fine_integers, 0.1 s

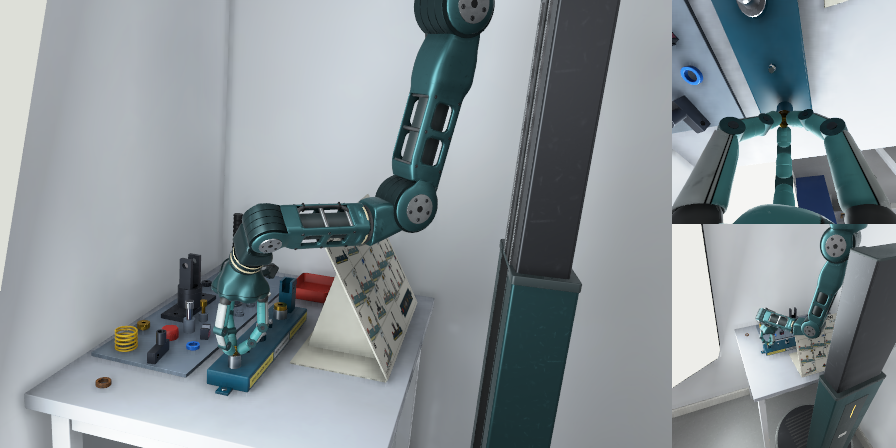R 391 145 71, 4 5 -100, -66 75 1, 8, tips 0 -13 152, 11 6 152, -11 6 152. Base. Camera 79 1100 563, 15 -96 -25, -98 -17 8
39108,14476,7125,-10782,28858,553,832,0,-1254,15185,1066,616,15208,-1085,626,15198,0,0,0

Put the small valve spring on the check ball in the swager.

39114,14481,7110,-10784,28862,544,1035,0,-1411,15186,1122,640,15194,-1138,649,15181,4,0,0
